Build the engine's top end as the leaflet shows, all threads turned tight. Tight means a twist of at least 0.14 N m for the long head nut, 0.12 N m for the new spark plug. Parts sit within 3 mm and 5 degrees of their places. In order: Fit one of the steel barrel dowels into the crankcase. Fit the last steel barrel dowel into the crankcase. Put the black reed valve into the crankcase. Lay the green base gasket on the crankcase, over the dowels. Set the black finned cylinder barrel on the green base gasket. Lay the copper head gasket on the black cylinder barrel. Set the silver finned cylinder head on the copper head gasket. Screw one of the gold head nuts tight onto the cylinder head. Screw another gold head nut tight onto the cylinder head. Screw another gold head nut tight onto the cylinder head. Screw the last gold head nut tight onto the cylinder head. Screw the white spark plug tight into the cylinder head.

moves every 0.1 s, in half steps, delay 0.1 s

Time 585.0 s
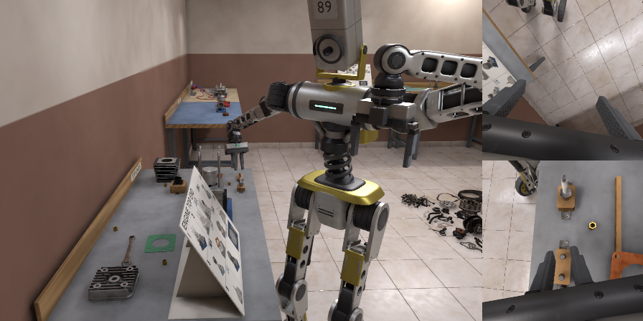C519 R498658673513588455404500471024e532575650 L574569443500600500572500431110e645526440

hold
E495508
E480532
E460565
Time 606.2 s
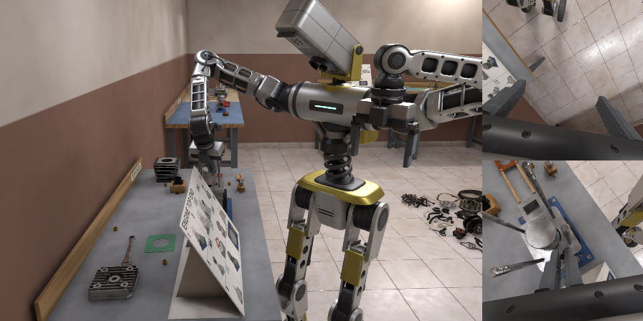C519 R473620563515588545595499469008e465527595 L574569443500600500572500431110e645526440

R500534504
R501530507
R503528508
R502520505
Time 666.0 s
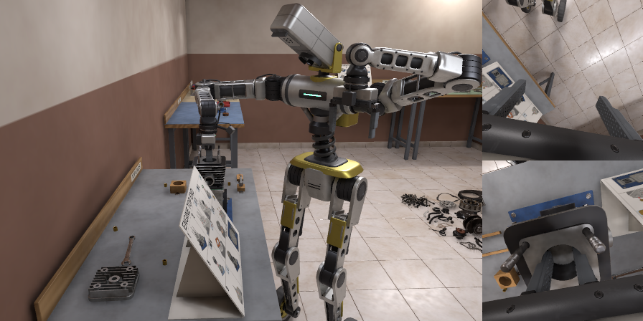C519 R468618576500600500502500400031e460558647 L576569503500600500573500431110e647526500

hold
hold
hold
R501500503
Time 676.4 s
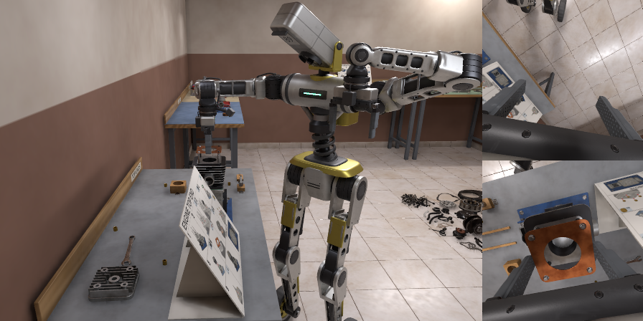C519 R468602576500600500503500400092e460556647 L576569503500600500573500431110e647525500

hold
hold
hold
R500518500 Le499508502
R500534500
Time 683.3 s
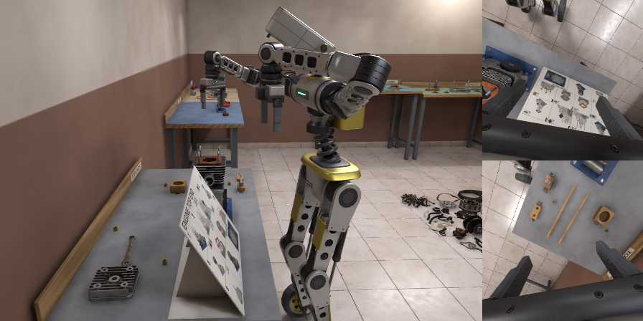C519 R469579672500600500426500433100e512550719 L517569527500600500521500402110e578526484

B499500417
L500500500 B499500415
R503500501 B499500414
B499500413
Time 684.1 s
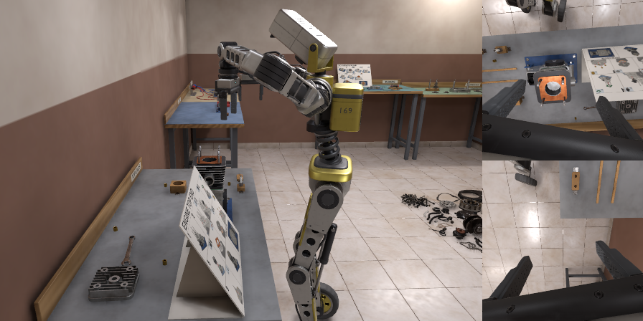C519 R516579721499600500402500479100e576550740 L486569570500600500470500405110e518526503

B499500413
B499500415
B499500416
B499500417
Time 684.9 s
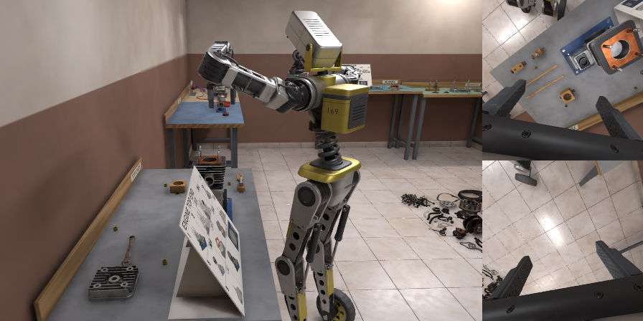C519 R578579740500600500404499528100e640550728 L480569622500600500428500430110e476526548

R497500501 B499500431
B499500435
B499500439
B499500442
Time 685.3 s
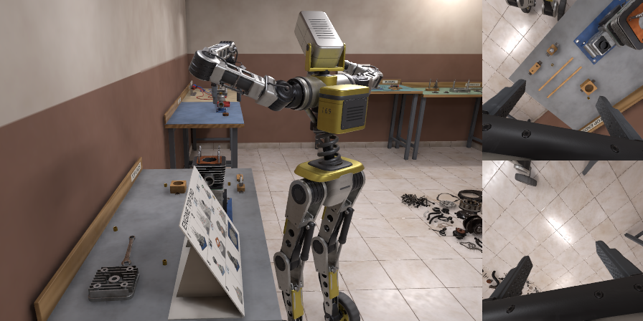C519 R604579739500600500412499547100e664550714 L485569642500600500416500446110e466526571

B499500446
B500500451
B500500456
R498500500 L498500500 B500500461
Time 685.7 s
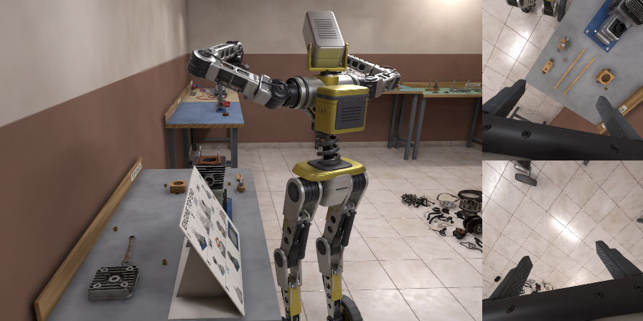C519 R624579734500600501420499560100e680550700 L491569657500600500408500460110e462526591

B499500466
B499500471
L500500498 B500500476
B500500481
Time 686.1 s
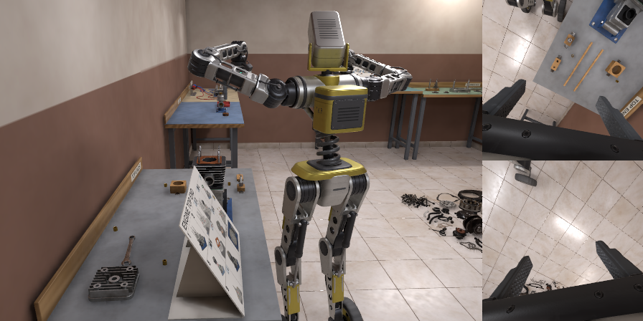C519 R636579730500600501426499567100e689550689 L497569666500600500405500469110e460526604

R498500502 B500500487
R498500500500498500500 B500500492
L498500498 B499500495
B492500491
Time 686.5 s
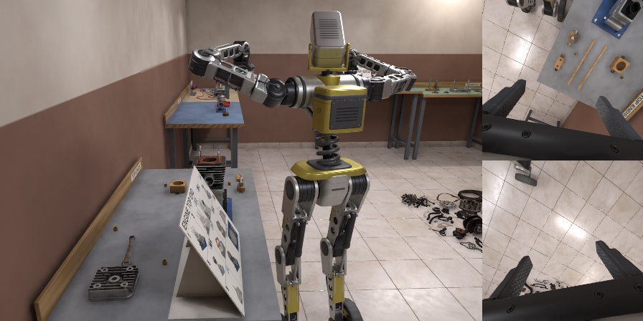C519 R640579728500600501428499569100e692550685 L499569669500600500404500473110e460526609

R500500500 B481501480
L504498498 B469501465
R505498495 B459502452
B450502442
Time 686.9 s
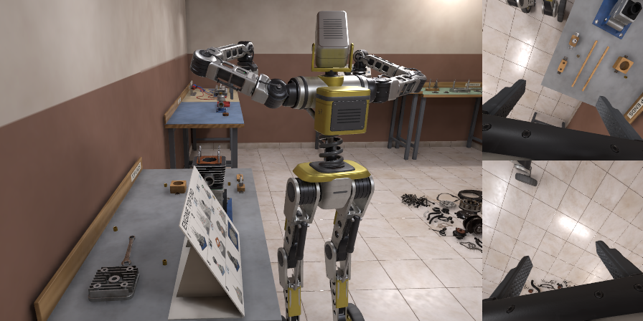C519 R651579715500600500433500574100e698550672 L505569667500600500402500480110e462526609

L502500500 B442503434
R499498496 B437504428
R501498496500502500500 B434505424
B433505423
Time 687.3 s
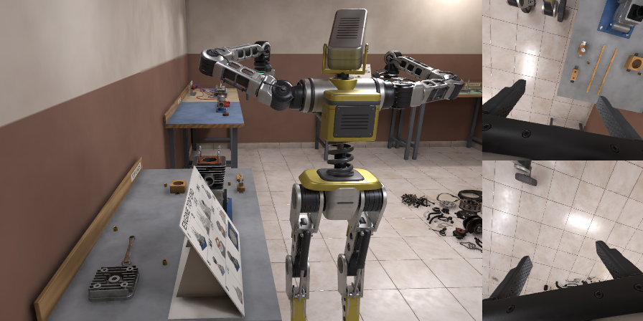C519 R676579675500600500449500586100e712550626 L524569657500600500400500500110e469526610

B435505424
B439504429
B444504435
B451503444
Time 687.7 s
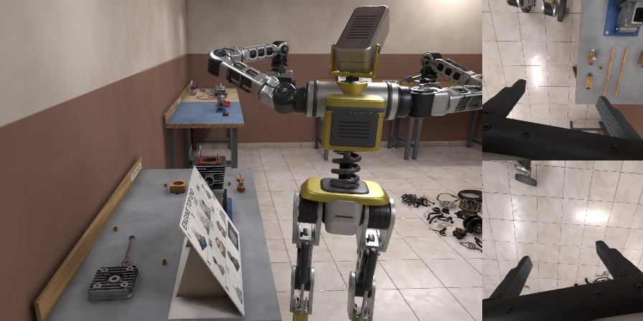C519 R693579626500600501470499595100e718550570 L540569642500600500402500521110e477526608

B461502454
R498500504 B472501467
L498502504 B483500480
B492500495
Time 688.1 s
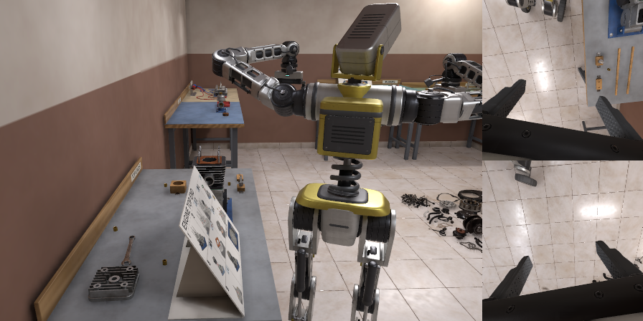C519 R697579598500600501482499598100e715550535 L548569632500600500406500533110e482526606

R498500504500498500500 B490500512
B479499530
R496498498 L496498495 B464498546
R496496495 B453498558
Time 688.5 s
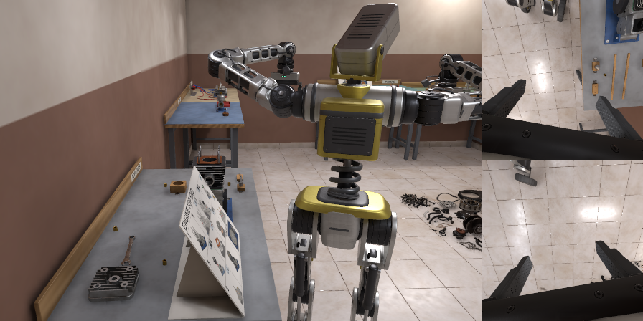C519 R692579599500600500476500597100e713550533 L541569625500600500404500529110e478526598

L496498495 B446497565
R498500501 B445497567
B449497563
B457498554
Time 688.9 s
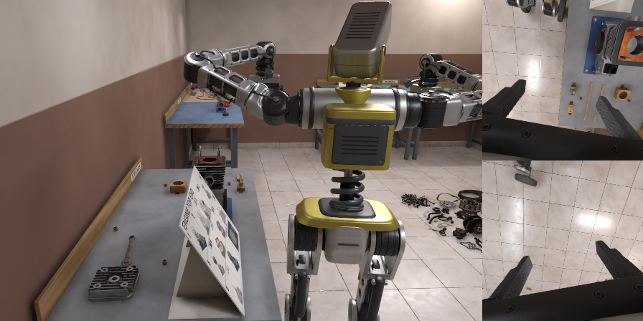C519 R671579596500600501458499591100e705550537 L518569593500600500400500510110e462526557

B468498541
R503502503 B482499524
L504500505
R503504503
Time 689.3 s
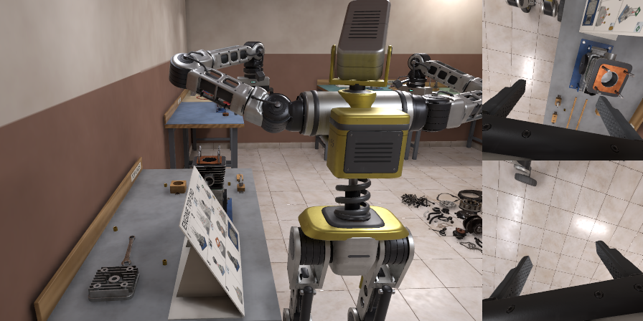C519 R661579593500600501449499586100e699550538 L508569573500600500400500499110e456526527

hold
hold
hold
hold
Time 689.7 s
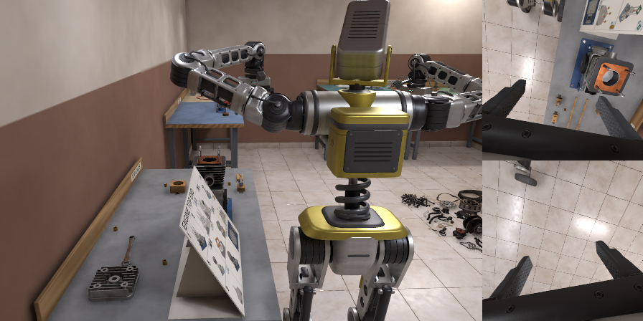C519 R661579593500600501449499586100e700550538 L509569575500600500400500500110e456526528

hold
E507500
E529500
E561500
E595500
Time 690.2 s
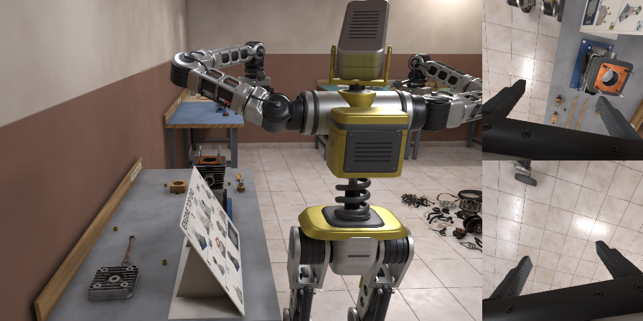C519 R661579593500600501449499586100e700550538 L509569575500600500400500500110e456526528

E618500
E625500
E613500
E585500
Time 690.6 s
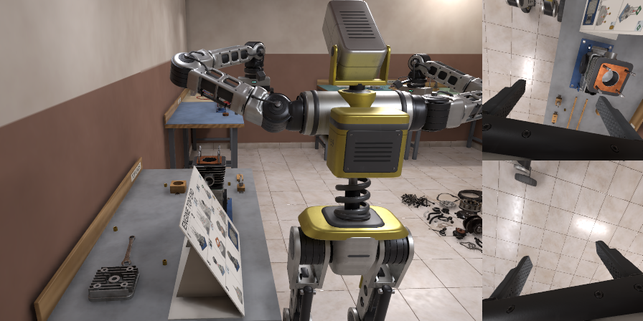C519 R661579593500600501449499586100e700550538 L509569575500600500400500500110e456526528

hold
hold
hold
hold
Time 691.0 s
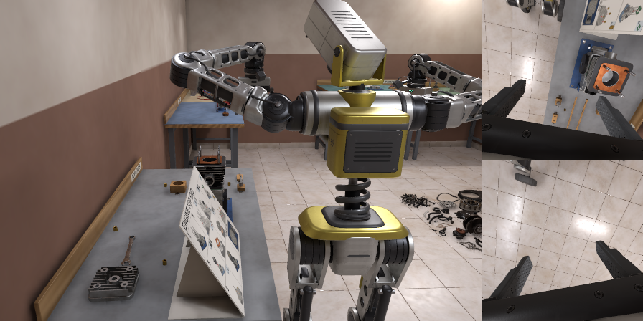C519 R661579593500600501449499586100e700550538 L509569575500600500400500500110e456526528

hold
hold
hold
L474518485502490501500
L447538472506480500500
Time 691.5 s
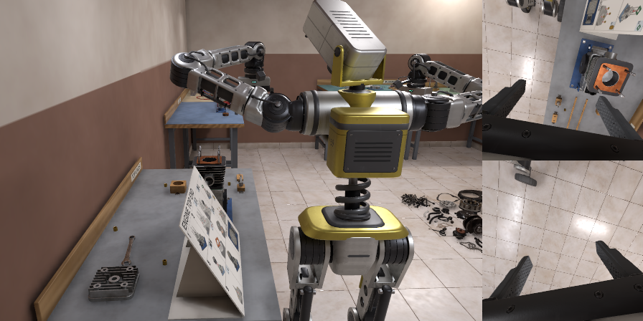C519 R661579593500600501449499586100e700550538 L509569575500600500400500499110e456526528

L424554464511474500500
L412558466513472501500
L408558467512470503500
L409556465511470505500
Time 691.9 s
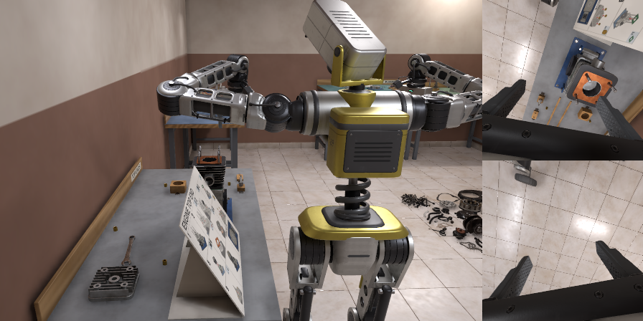C519 R661579593500600501449499586100e700550538 L492580567499600508402501479110e448544514

L407556462511472505500e507608408
L412552462509474504500e518580408
L442532474505484504500e515538441
hold
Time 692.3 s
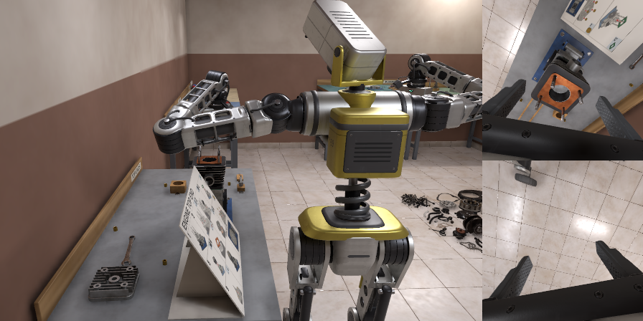C519 R661579593500600501449499586100e700551538 L474591560495599514408501460110e449567495

L497500501
L502500501499500502500
hold
L500500500
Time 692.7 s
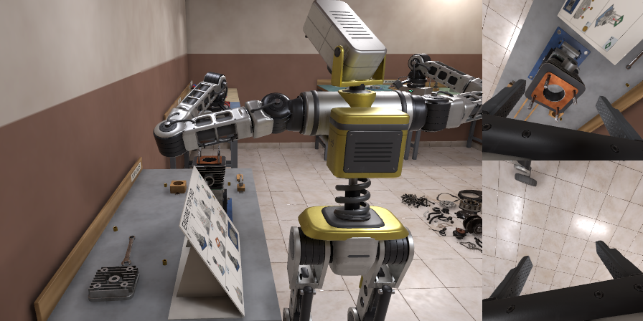C519 R661579593500600501449499586100e700551538 L473592559493599515408500460110e449568492

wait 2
L499500502
hold
L501500503
hold
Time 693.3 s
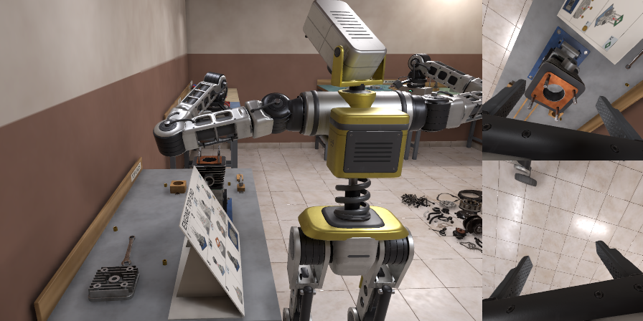C519 R661579593500600501449499586100e700551538 L472592560493599514408499460110e449568492

hold
hold
hold
Le499484493
Le497474486
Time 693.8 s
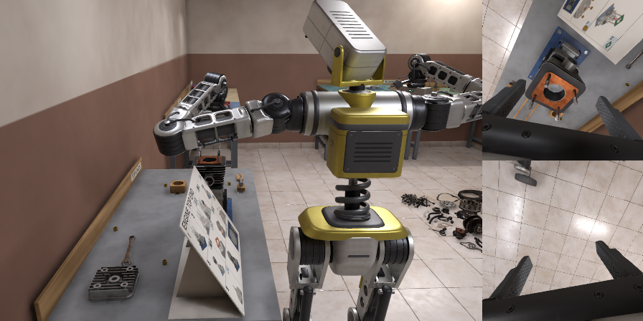C519 R661579593500600501449499586100e700551538 L473592560493599514408500460110e449568492

Le497474486
Le498474488
Le498476488
Le499474491
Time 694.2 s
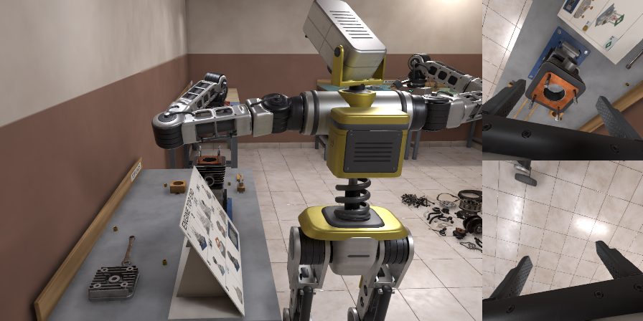C519 R661579593500600501449499586100e700551538 L473592560493599514408499460110e449562490

Le499476491
Le499474491
Le501474487
Le501472487
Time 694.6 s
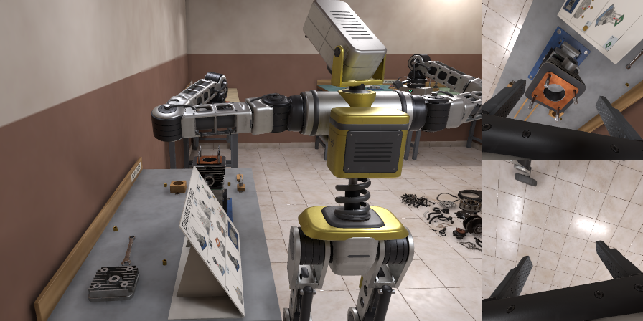C519 R661579593500600501449499586100e700551538 L473592560493599514408499460110e449557488

Le503470488
Le503458486
Le504462491
L500500500e504468491
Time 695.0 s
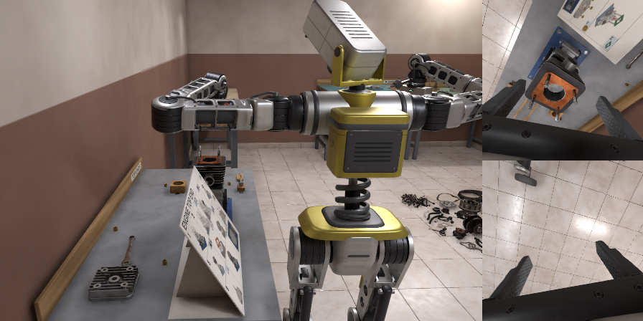C519 R661579593500600501449499586100e700550538 L473592560493599514408499460110e449551486

Le505468493
Le506466492
Le507462492
Le509462495
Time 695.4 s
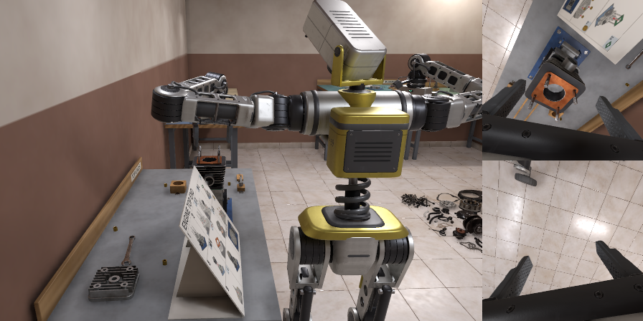C519 R661579593500600501449499586100e700550538 L473592560493599514408499460110e450544485

Le509460493
hold
hold
hold
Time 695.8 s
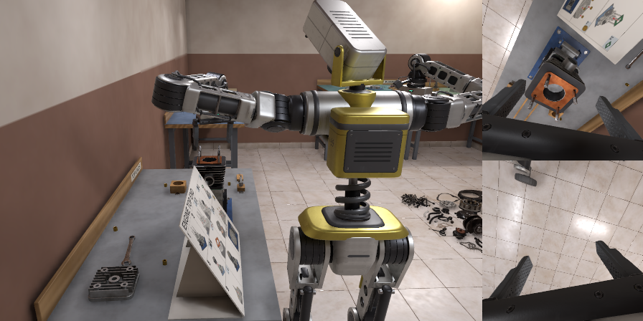C519 R661579593500600501449499586100e700551538 L473592560493599514408499460110e452537484

L463522480504488502500
L426546459507476503460
L408554445509472504460
L411554444509474504460
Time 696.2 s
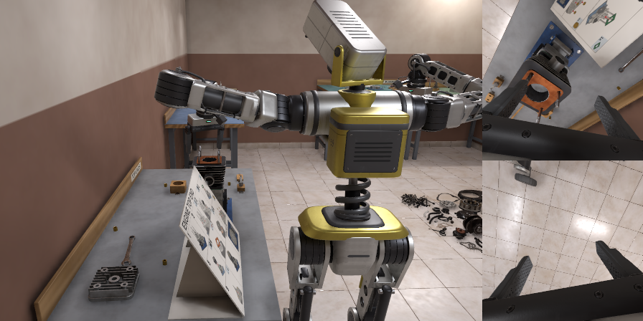C519 R661579593500600501449499586100e700551538 L463598554490598517413500450089e455533477

L415554444507474505460
L418554441505472504468
L421554435503472503500
L422554431503472503500
